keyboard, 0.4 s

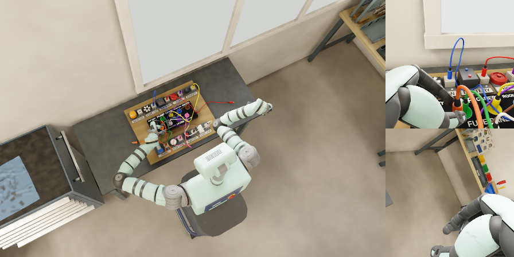R 582 1635 695, 16 97 -20, 79 0 61, 11, tips 13 23 104, 13 55 105, 5 37 62. L -76 1750 652, 56 69 45, 64 -1 -77, 1, tips 14 -30 104, 13 -50 106, 6 -38 52. Base. Camera 2694, 7 94 33, 100 -7 0

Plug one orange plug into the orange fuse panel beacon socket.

L> a2 f24 s2 j3 x1 thumb -1 0 0
